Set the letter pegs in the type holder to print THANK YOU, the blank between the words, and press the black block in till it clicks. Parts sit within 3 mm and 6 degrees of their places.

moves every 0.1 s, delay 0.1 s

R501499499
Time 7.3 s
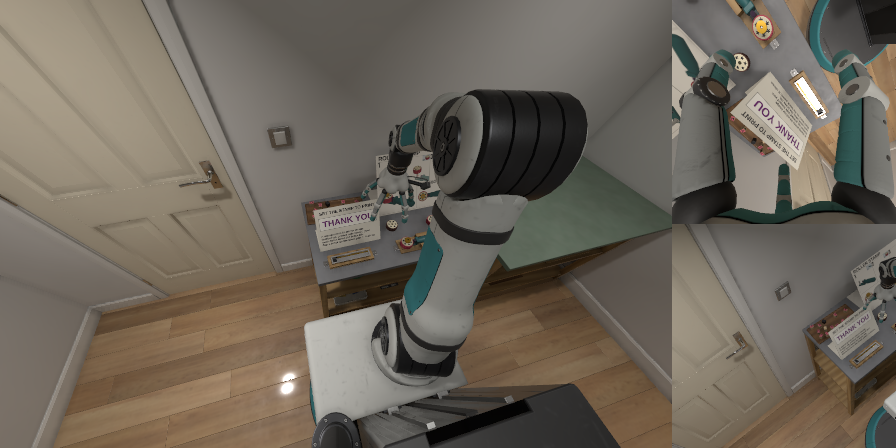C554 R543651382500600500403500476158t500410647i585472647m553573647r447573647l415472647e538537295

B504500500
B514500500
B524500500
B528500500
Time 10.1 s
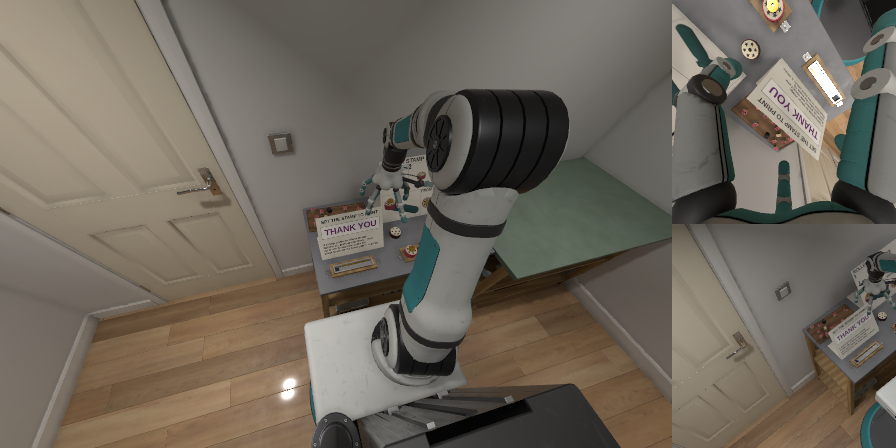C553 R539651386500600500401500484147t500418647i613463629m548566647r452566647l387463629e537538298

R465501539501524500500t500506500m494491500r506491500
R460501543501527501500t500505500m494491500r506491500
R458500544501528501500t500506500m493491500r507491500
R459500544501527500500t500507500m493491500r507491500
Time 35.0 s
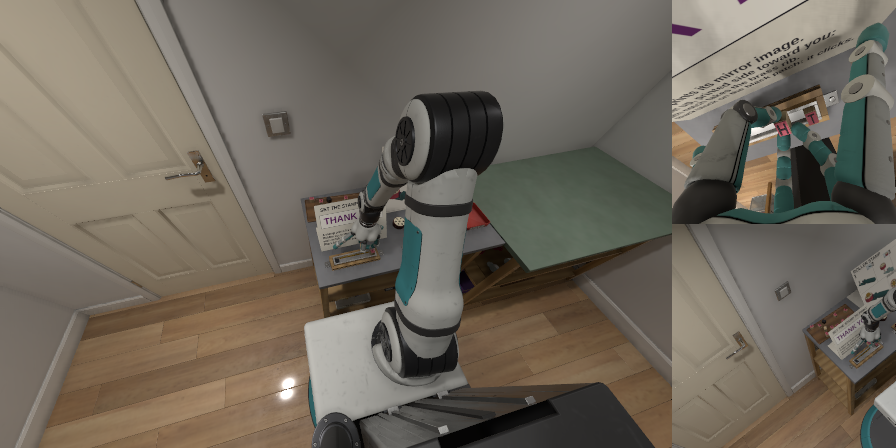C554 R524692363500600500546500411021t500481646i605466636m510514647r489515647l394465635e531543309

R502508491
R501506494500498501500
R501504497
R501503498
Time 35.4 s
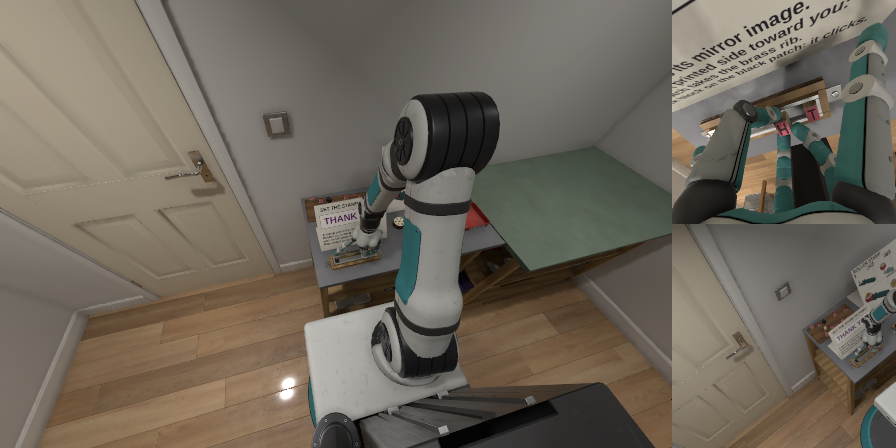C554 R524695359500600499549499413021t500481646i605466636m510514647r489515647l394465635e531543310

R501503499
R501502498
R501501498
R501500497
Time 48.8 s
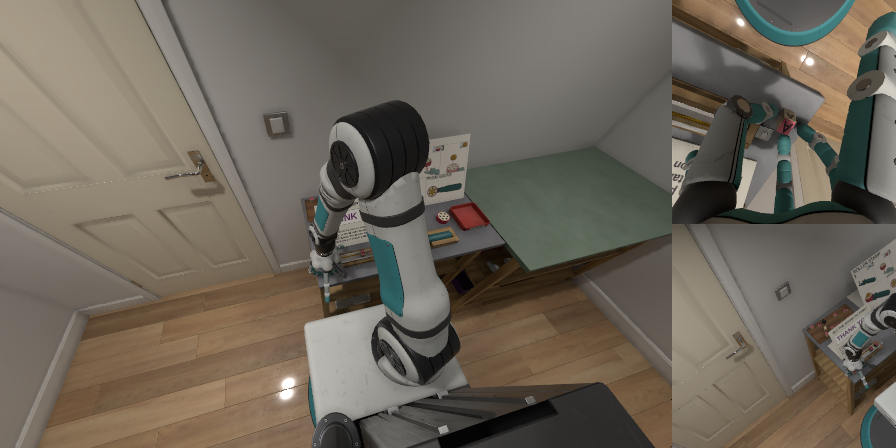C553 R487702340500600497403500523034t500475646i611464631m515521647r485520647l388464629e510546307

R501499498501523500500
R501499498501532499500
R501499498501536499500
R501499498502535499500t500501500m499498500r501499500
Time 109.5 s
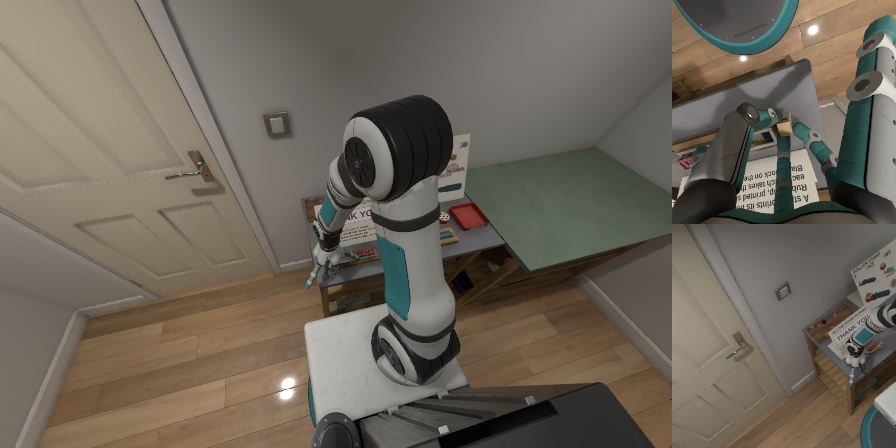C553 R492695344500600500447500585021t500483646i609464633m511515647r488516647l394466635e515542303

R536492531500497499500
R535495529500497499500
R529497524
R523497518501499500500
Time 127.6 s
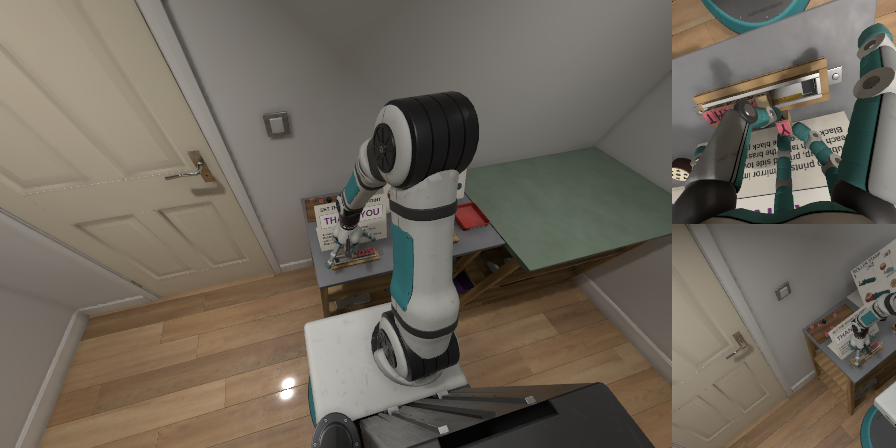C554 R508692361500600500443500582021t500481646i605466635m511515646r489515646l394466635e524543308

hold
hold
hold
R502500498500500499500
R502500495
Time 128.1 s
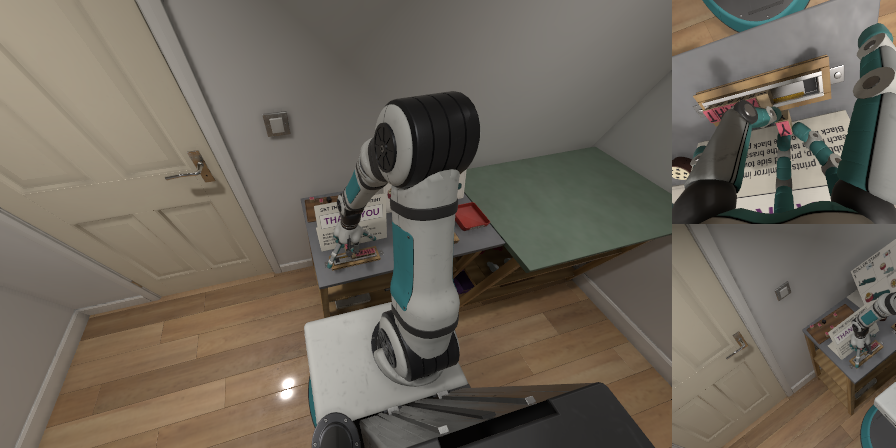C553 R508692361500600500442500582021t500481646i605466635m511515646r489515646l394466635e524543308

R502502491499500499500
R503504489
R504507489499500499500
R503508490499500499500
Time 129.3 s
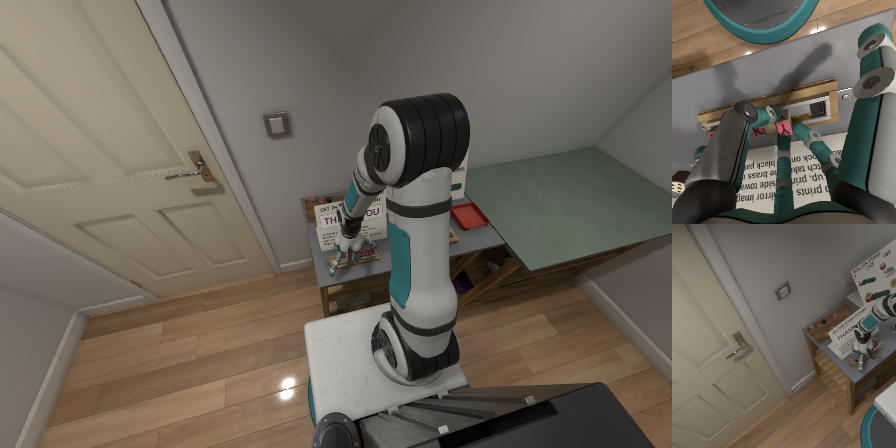C554 R509697355502600498442503582021t500481646i605466635m511515646r489515646l394466635e523544310

R501502499
R501503499
R502503499
R502503500
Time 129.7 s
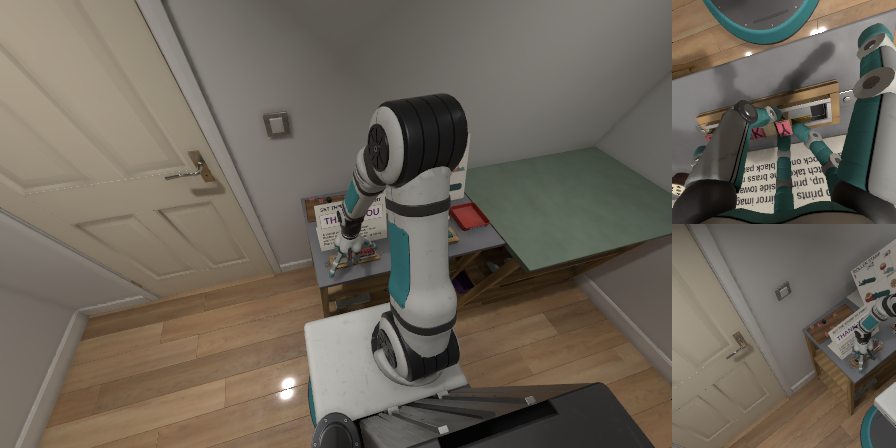C553 R510698355502600498442503582021t500481646i605466635m511515646r489515646l394466635e522545311

R503501500
R503501500m499500500r500499500
R503500500t500501500r499500500
Rt500499500m500501500
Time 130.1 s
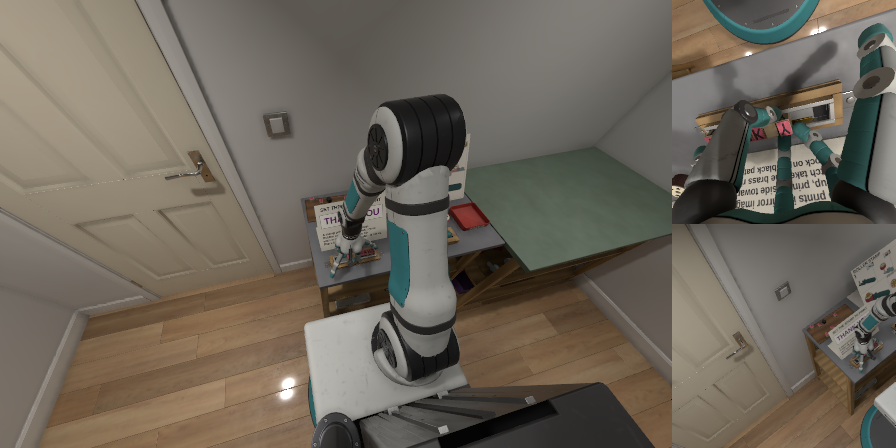C553 R510699355502600498442503582021t500481646i605466635m512514646r490515646l394466635e523545312

Rr499501500
Rt500499500m500502500r498501501
Rt500499500m501502500r498502501
Rt500497500m502504501r497504501
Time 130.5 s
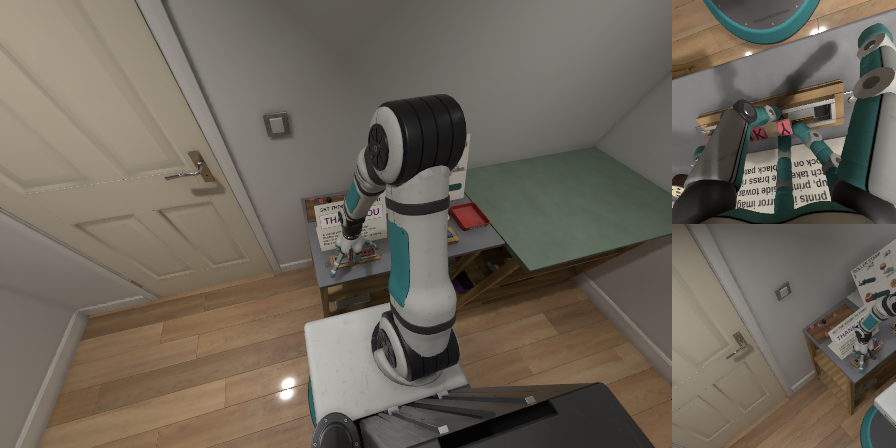C553 R511699355502600498442503582022t500480647i605466635m512514646r490515646l394466635e523545312

Rm502505501r496504501
Rm502505501r496504501
Rm502505501r496504501
R501500500m502505501
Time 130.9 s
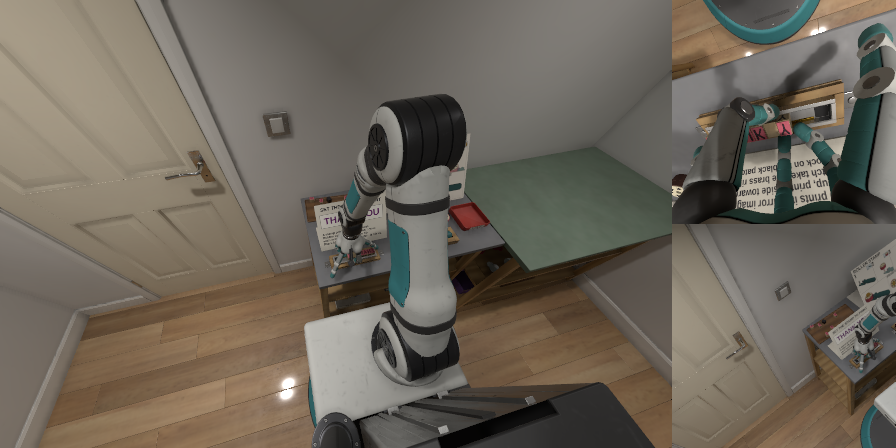C553 R511699355502600498442503582027t500477647i605466635m513516646r488517646l394466635e523545312

Rm502505501r497503501
Rr500499500
Rm502505502r501498500
Rm502506503r502498500
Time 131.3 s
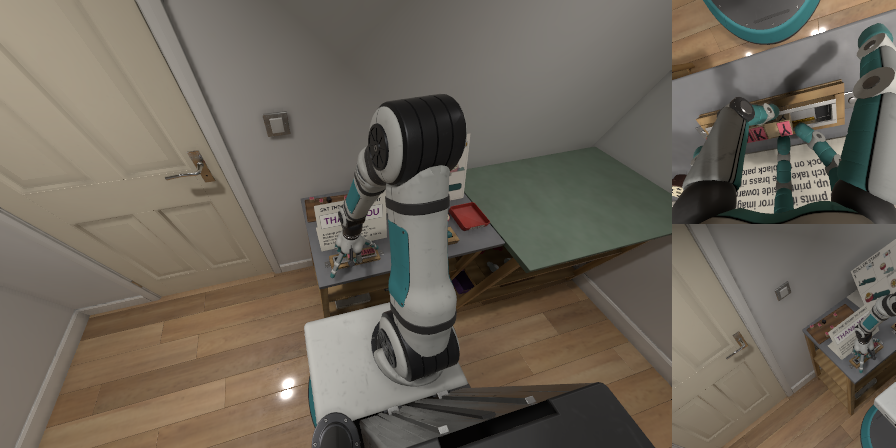C553 R511699355502600498442503582031t500477647i605466635m514517645r485520647l394466635e523545312

hold
R501497499500502500500
R500493499500505500500
R498486501500510500500m500501501
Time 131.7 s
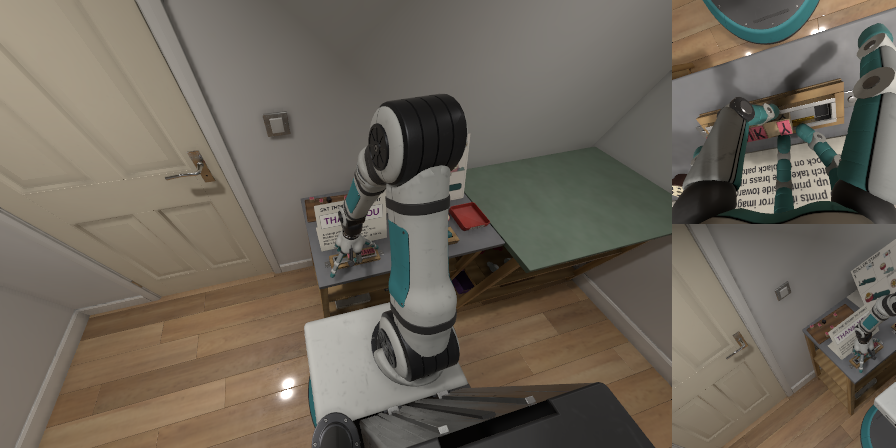C553 R511698355502600498443503582032t500477647i605466635m515520647r487518647l394466635e523545311

R496479503500515500500i504499497m499498499r500501500l497499497
R494472508500521500500i505498496m498497499l495498496
R492467514500527500500i505498496r499501500l494498495
R488462521500533500500i504498497
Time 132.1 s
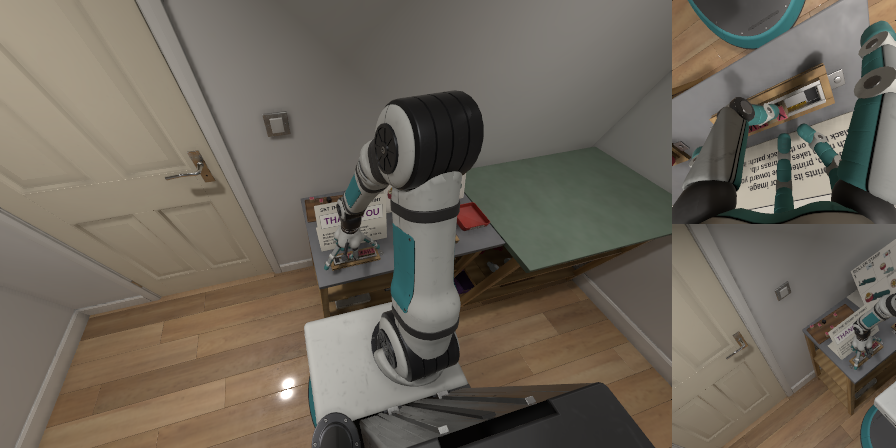C553 R509690357502600498463503593032t500477647i608465633m515521647r487519647l392465633e524542305

R486459525500537500500i503499497l498499498
R485457528500539499500
R484457531500540499500i501500499
R483458533500541499500
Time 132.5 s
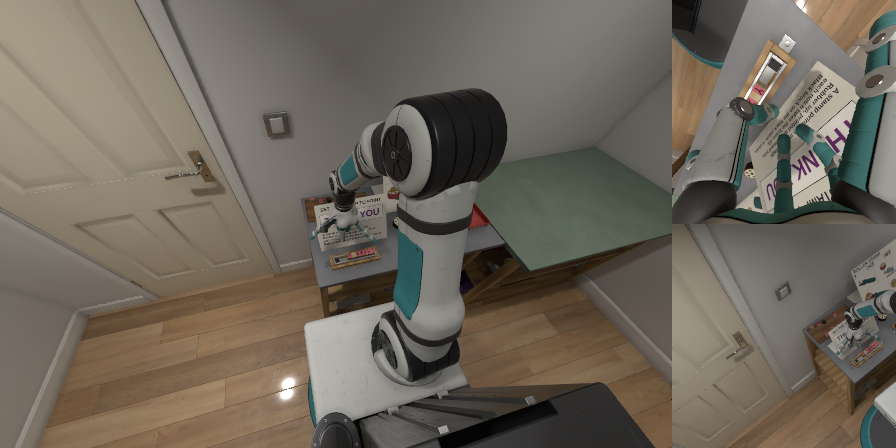C553 R503675366501600498508502600031t500477647i611464630m514519647r486519647l388464630e525539300

R483460535500542498500
R482468538500543498500
R482478542500543498500
R481491546499544498500
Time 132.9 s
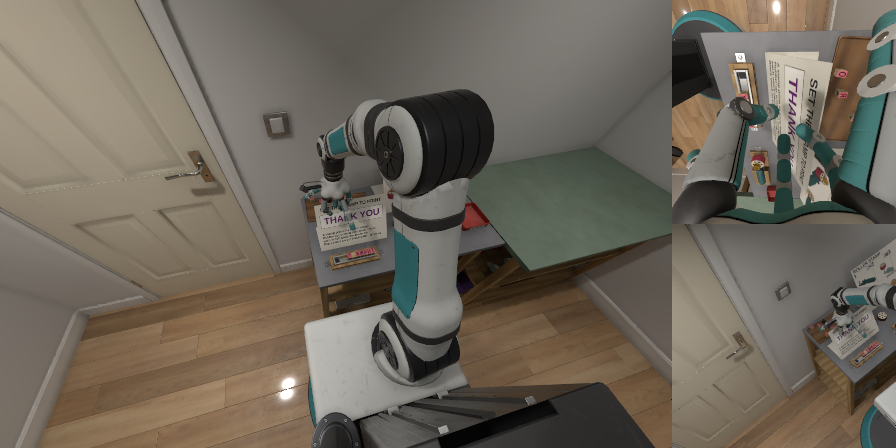C553 R494656383503600496570501571031t500477647i613463629m514519647r486519647l388464630e523541303

R481503548499546498500
R482518544499546498500
R484529537499546499500
R486539529499546500500
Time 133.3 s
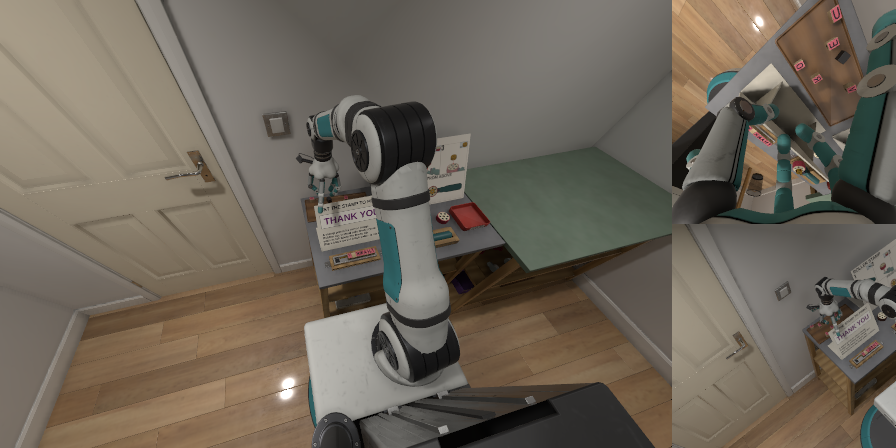C554 R487656400503600493598499520031t500477647i613464629m514519647r486519647l388464630e517552320

R488543523499545500500
R492544514500542500500
R496541505501538500500
R499536499501532500500
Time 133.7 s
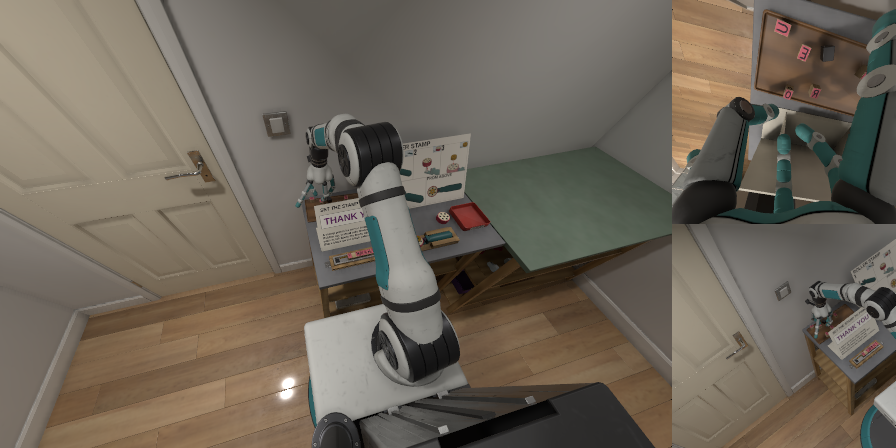C554 R480675412498599489585496448031t500477647i613464629m514519647r486519647l388464630e513567333

R501531496501527500500
R503525494501521501500
R504519494501516501500
R503512495501510500500
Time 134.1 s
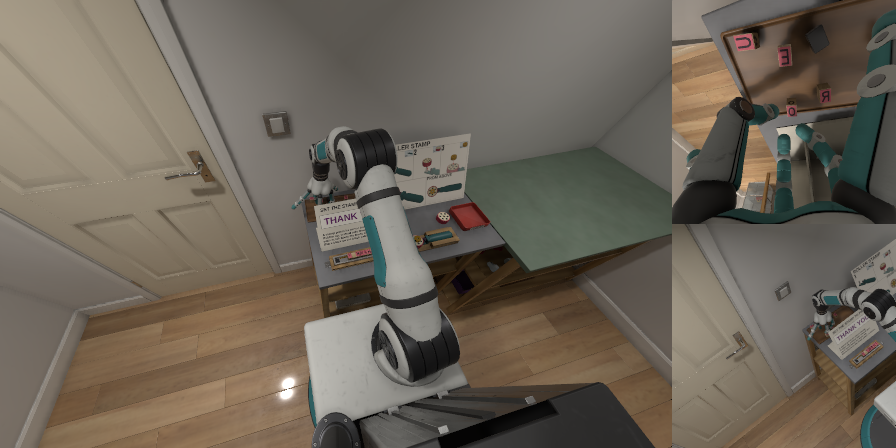C554 R479689412494599492557497418031t500477647i613464629m514519647r486519647l388464630e512571336

R502507496500506500500
R501503498
hold
hold
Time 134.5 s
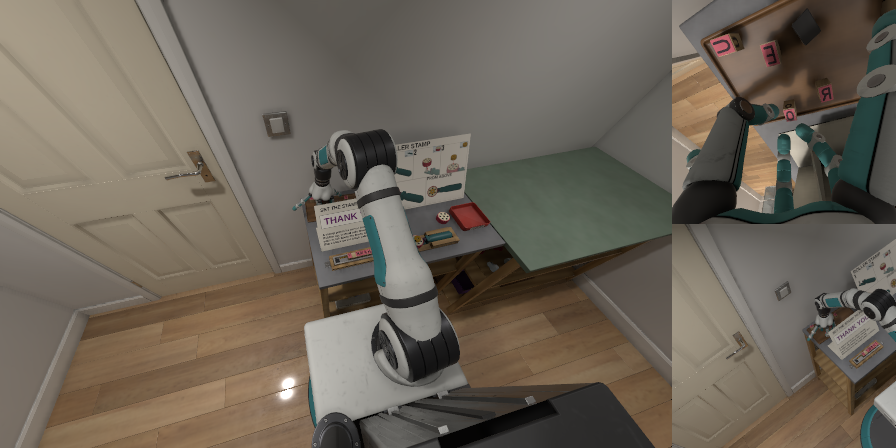C554 R480693410493599493547497412031t500477647i613464629m514519647r486519647l388464630e512571336

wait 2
R502500499
R504503498
R505507498
R504510499
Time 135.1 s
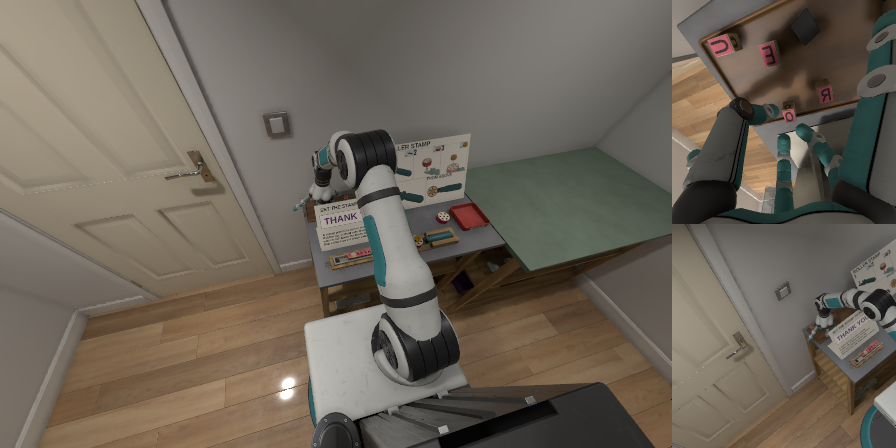C554 R480694410493599493548497412031t500477647i613464629m514519647r486519647l388464630e512572337

R502511499
R501511499t500502500m499498500r501499500
R501508499t500505500m497495500r503496500
R501504499t500505500
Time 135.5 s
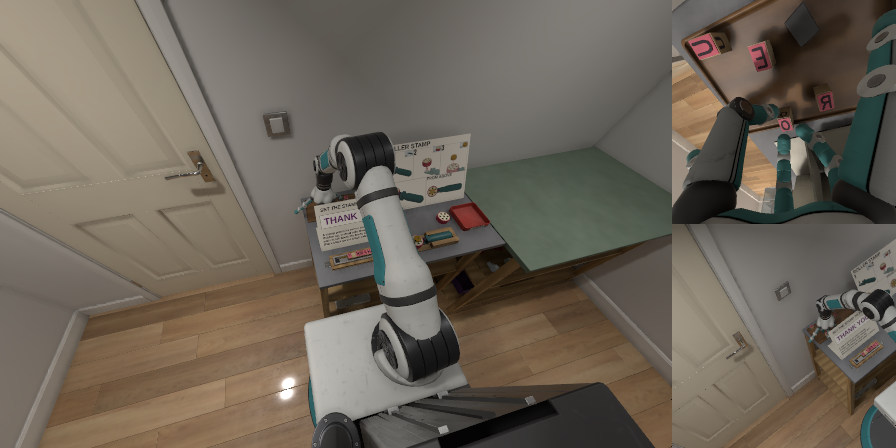C554 R481699410493599493548497412031t500477647i613464629m514519647r486519647l388464630e512574338

Rt500505500m497496500r503496500
R501500499t500502499m498498499r501498499
Rt500502499i497501503m499498499l501500501
Rt500503499i496501504m498497499r502498499
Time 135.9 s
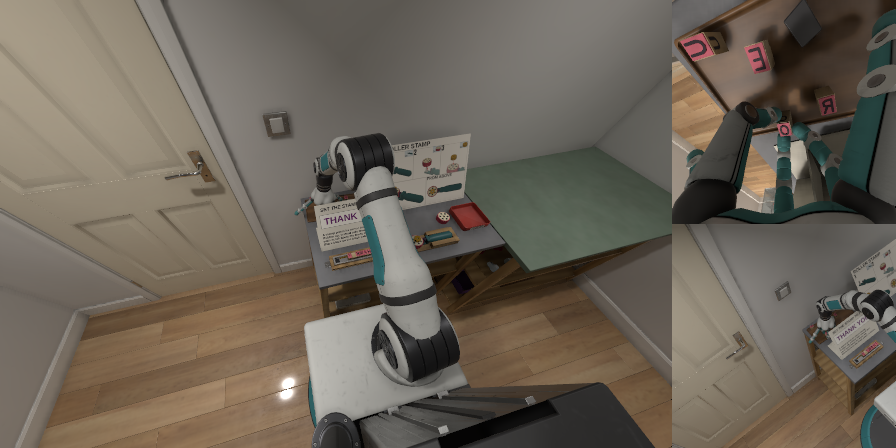C554 R481700410493599493548497412022t500482647i613464629m511515647r488516647l388464630e512575339

R501498500t500503499i495501504l502501502
R501496500500498500500i495501504m498498499l502501502
R500492501500495500500i497501502
R498484503500491500500i498501502
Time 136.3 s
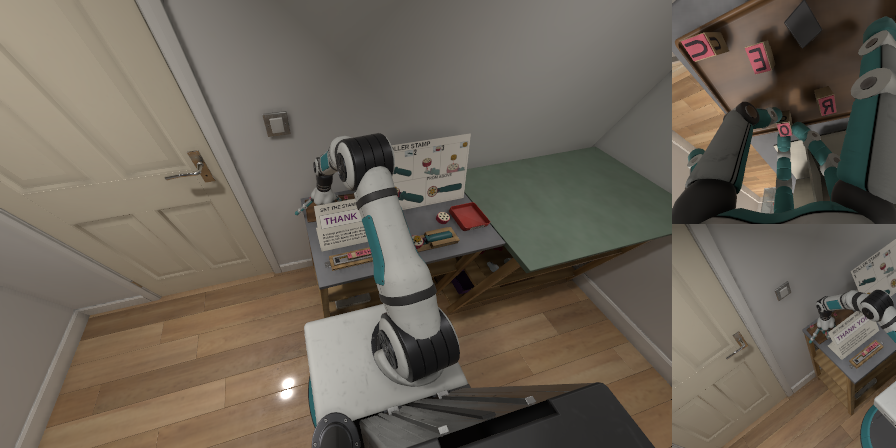C554 R481700410493599493548497412021t500482647i608465633m511514647r488516647l390464631e512575338

R497477504500486500500
R497469504500479500500
R497463503500474500500
R498455499500468500500
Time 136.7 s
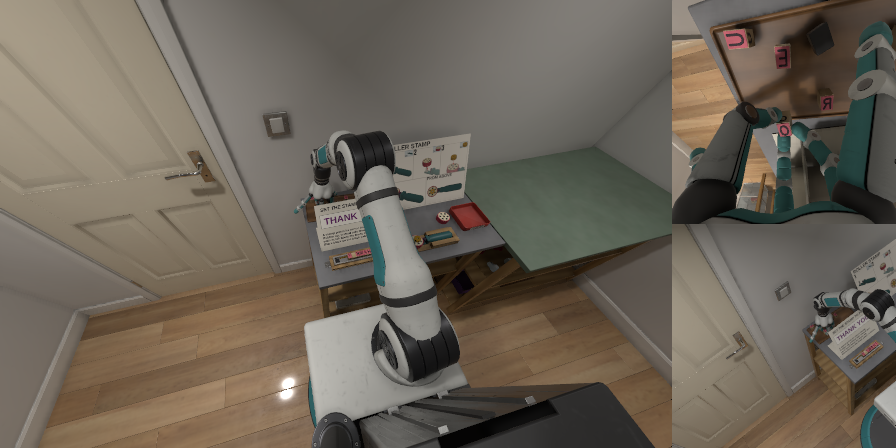C554 R480691412495600491566497425021t500482647i606466635m511514647r489516647l391465633e512572337

R500449494500463500500
R503446487500460500500
R506448481499458500500
R510451475499456500500
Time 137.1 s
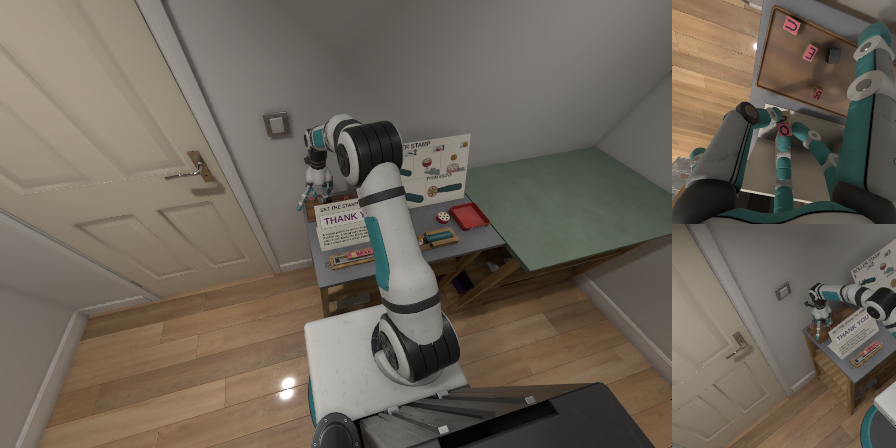C554 R480670409500600491595497469021t500482647i606466635m511514647r489516647l391465633e513563329

R514457470499455500500
R517468464500455500500
R518481461499456500500
R518498459499456500500
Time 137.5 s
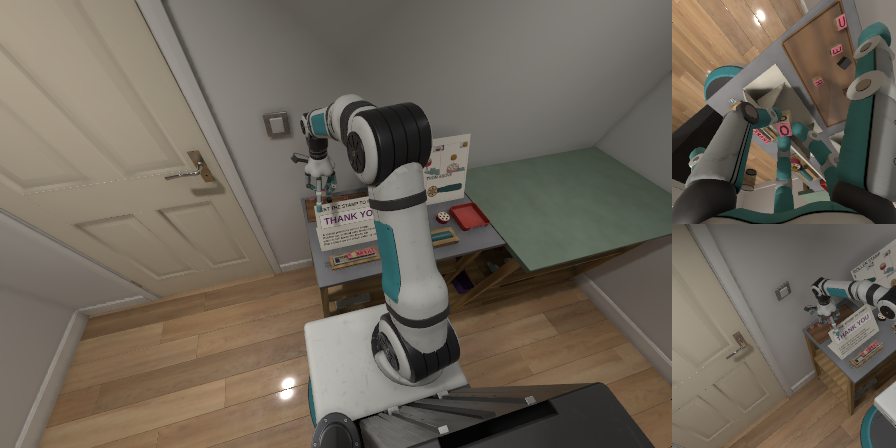C554 R485653397506600493594497534021t500482647i606466635m511514647r489516647l391465633e517549315

R518513460499456500500
R518528462500455500500
R518538465500454500500
R517543468500455499500
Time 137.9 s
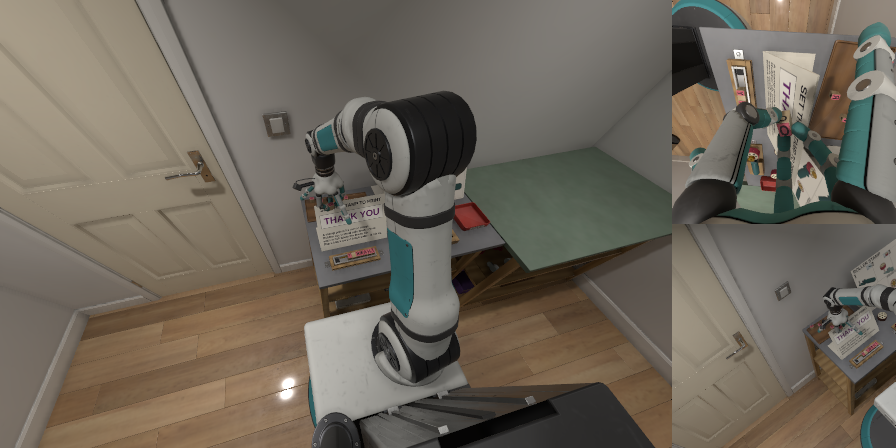C553 R492657381509600498553497585021t500482647i606466635m511514647r489516647l391465633e521541303

R516543471500456499500
R515540474499460500500
R514536477499464500500m498499499r502497498
R512531480500469500500
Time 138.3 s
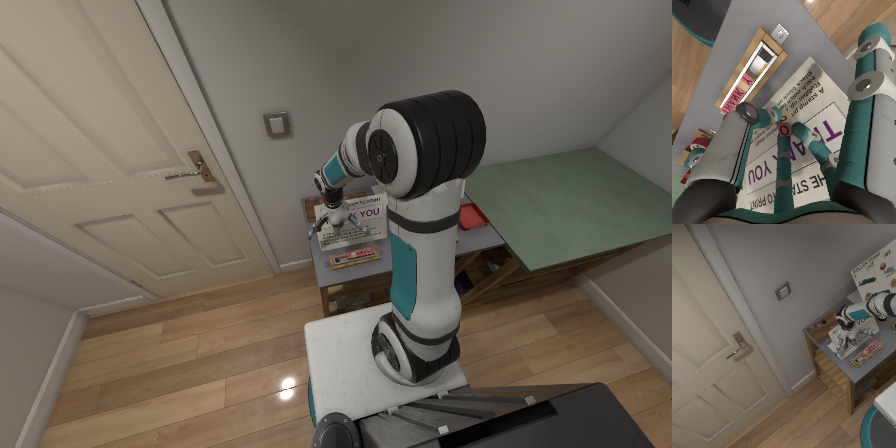C553 R499676369510599503490498599021t500482647i606466635m511514647r489516647l391465633e521540302

R510526483500474501500
R508520487500480501500
R506516489500485500500
R504511492500489500500
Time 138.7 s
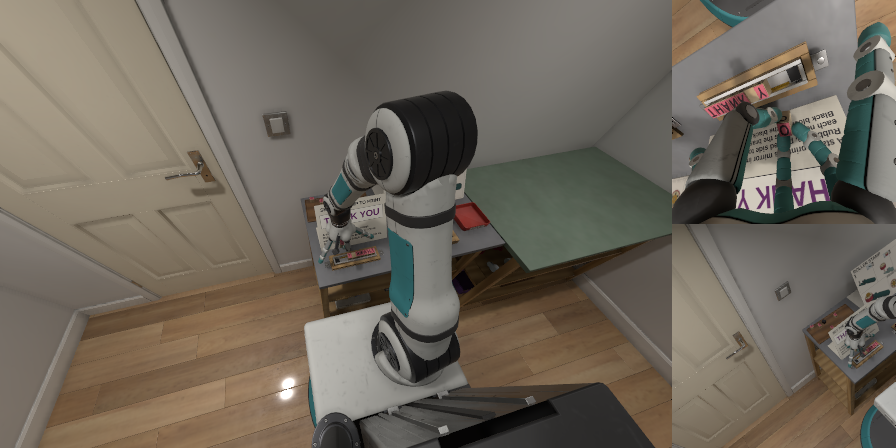C553 R503687362507600506455498589021t500482647i606466635m510515647r489515646l391465633e521542304

R503506495501493500500
hold
hold
hold
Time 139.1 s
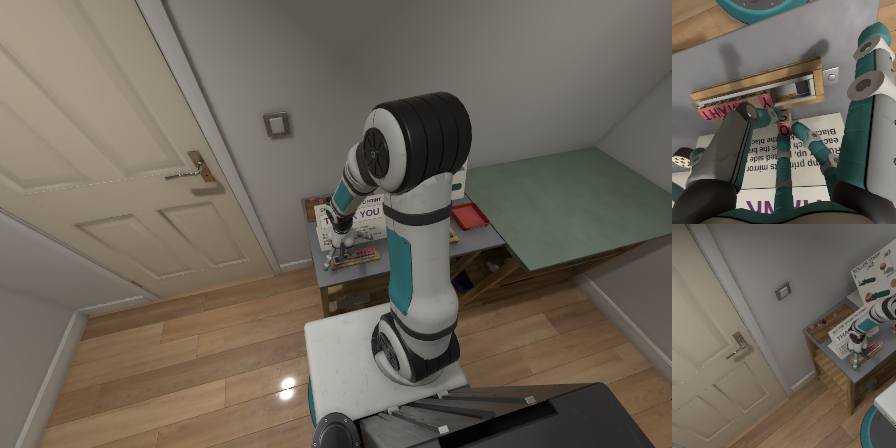C553 R504692360507599508442497582021t500482647i606466635m510515647r489515646l391465633e520542306

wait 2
R502500498499499500500
R502500495
R503502491499498500500
R504504489499496500500
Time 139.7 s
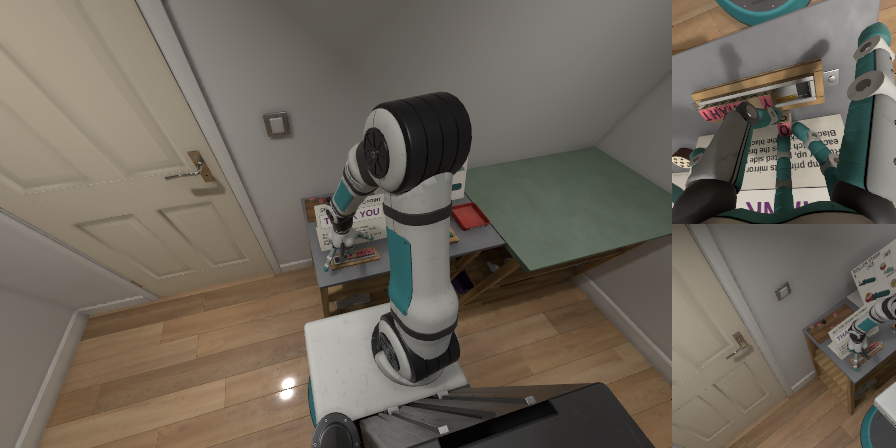C553 R504692359507600507442498581021t500482647i606466635m510515647r489515646l391465633e520542306

R504507488498496500500
R504508490498497500500
R503506494
R502504497
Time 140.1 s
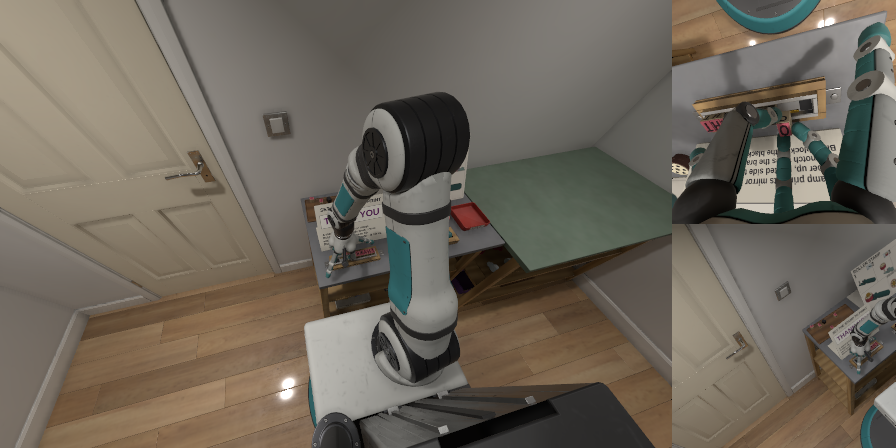C553 R505695355507600505438500578021t500482647i606466635m510515647r489515646l391465633e520543306

R501503498
R501503498
R501502498
R502501498
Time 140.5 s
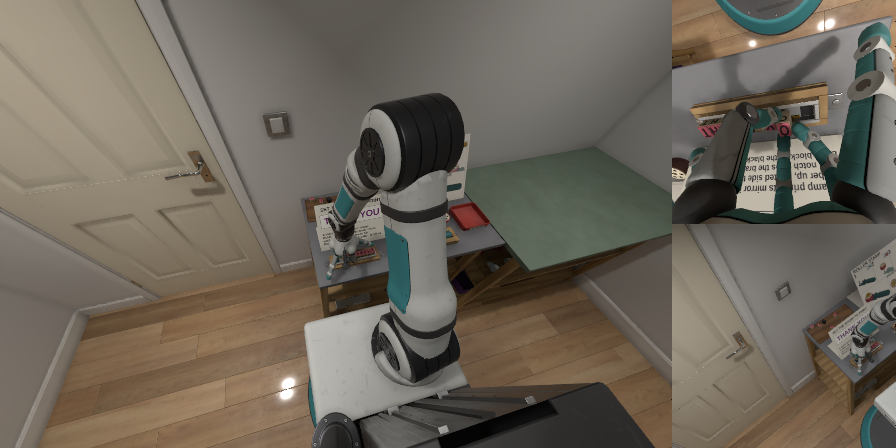C553 R506697354507600505437500578021t500482647i606466635m510515647r489515646l391465633e520543308

R502500498m499499499r502498499
R501501498
R501502499
R501503499
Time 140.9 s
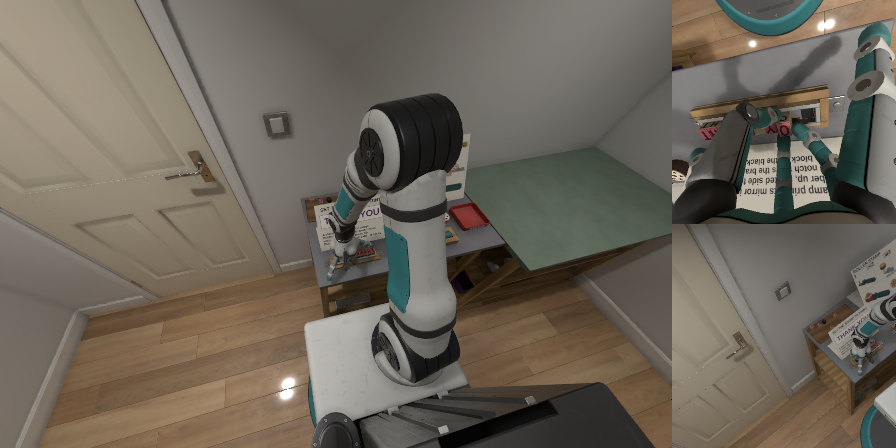C553 R506697353507600505437500578021t500482647i606466635m510515647r489515647l391465633e519544308

R502503499
R502503500
R503501500
R504500500r501499499
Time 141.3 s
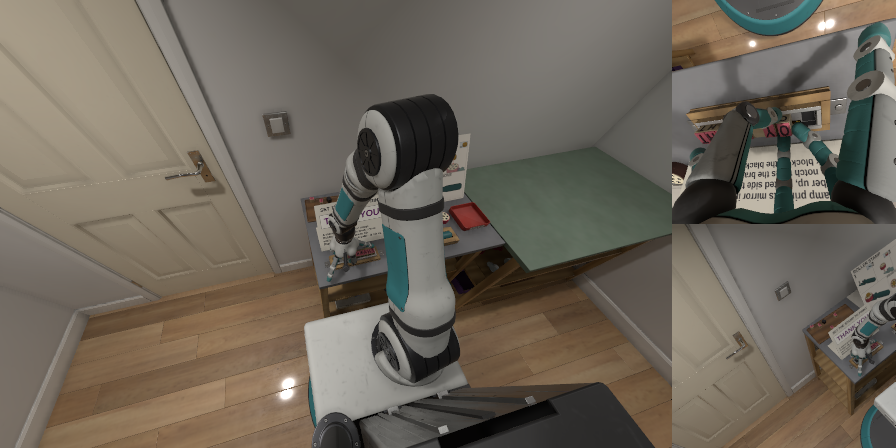C553 R506699353507600505437500578021t500483646i606466635m511515647r489516647l391465633e519545309

Rt500501500m500499500r500499500
Rt500499500m500501500r499500500
R502500500
Rt500498500m501501500r499501500
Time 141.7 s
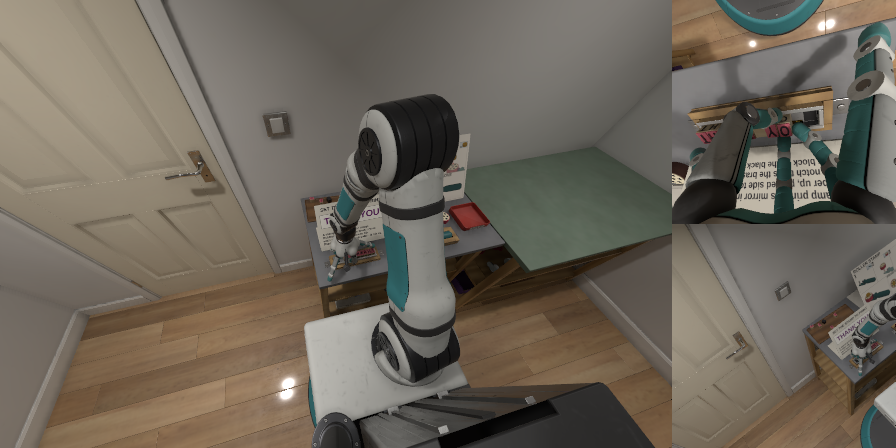C553 R507699354507600505437500578021t500483646i606466635m511515647r488516647l391465633e519544309

Rt500498500m501502500
Rt500495501m502504500r498503500
Rt500494501m503505500r498503500
Rm503506501
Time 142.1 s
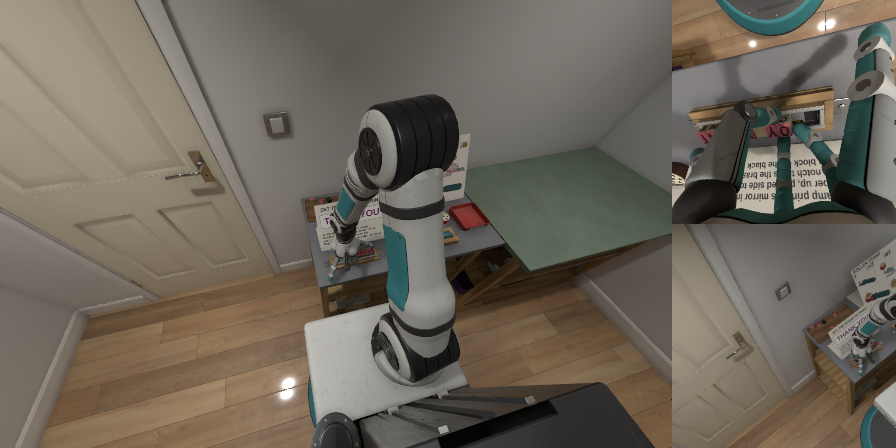C553 R507699354507600505437500578023t500481646i606466635m512515646r487517647l391465633e519545310

Rt500498500m503506501r499501500
hold
Rt500501500m503506502
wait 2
R500496500m502506503
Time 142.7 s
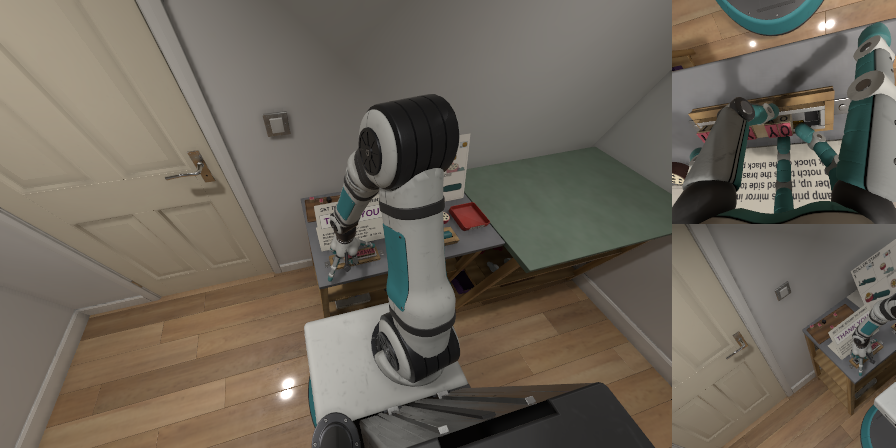C553 R507699354507600505437500578031t500476647i606466635m514518645r486519647l391465633e519545310

R500490500500501501500t500502500i507498494m501504502r501498500l496499496
R498480502500503500500t500501499m499499500r501500499
R496470506500504500500t500503498i504499496m498496498r502498499l498499498
R492462514500505500500t500501500i503499497m499497499r501499500l497499497
